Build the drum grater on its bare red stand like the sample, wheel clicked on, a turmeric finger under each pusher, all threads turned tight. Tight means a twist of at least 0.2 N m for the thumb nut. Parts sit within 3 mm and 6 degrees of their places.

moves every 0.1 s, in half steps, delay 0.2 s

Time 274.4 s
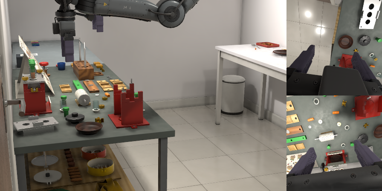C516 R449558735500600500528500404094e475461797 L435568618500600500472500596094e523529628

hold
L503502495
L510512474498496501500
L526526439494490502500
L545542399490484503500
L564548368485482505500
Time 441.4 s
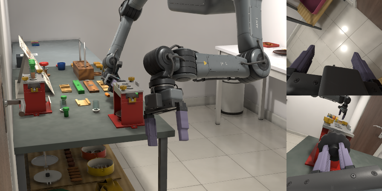C516 R476619710529499404417450476025e486539793 L516602506509588454428538558094e586567582

R506502486
R507502482
R507502478e510510496
R509502474
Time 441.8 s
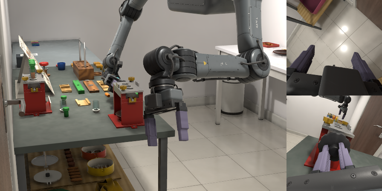C516 R476619709529500404417450475025e486539793 L516602507509588454428537558094e586567582

R511502468
R513502464
R504502490
hold
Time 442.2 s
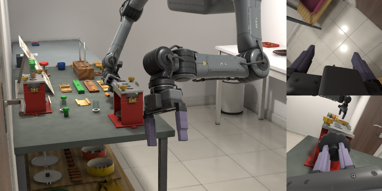C516 R476619709529500404417450475025e487540793 L516603508509588454428537558094e586567582

R504502490
hold
hold
hold
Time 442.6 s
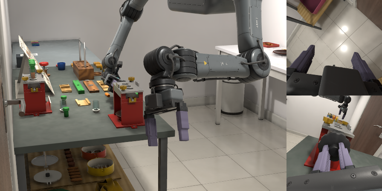C516 R476619709529500404417450475025e487540793 L517602507509588454428537558094e586567582

R502502498
R500502506
R498502512
R496502514
hold
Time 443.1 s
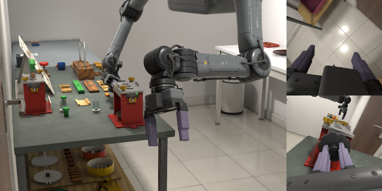C516 R476619709529499404417450475025e487540793 L517602506509588454428538558094e586567582

hold
hold
R502502498
R504502494
R504502490
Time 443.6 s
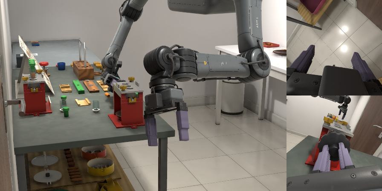C516 R475619711529499404417450475025e486539793 L517602506509588454428538558094e586567582

R506502488
R506502488
R506502488
R506502486
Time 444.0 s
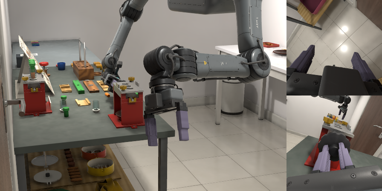C516 R476619709529499404417450475025e487540793 L517602506509588454428538558094e586567582

R507502480
R509502476
R509502472
R511502468
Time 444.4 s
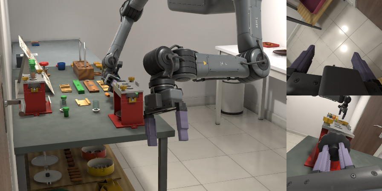C516 R476619709529500404417450475025e487540793 L516602507509588454428537558094e586567582

R513502464
R515502458
R517502453
R516502449
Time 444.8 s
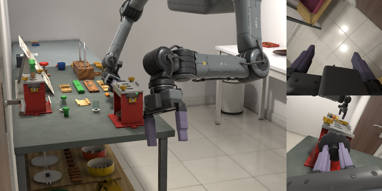C516 R476619709529500404417450475025e487541793 L516603508509588454428537558094e586567582

R518504445
R506502486
hold
hold
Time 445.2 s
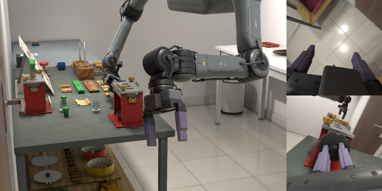C516 R476619709529500404417450475025e487541793 L516603508509589454428537558094e586567582

hold
hold
hold
R504504494
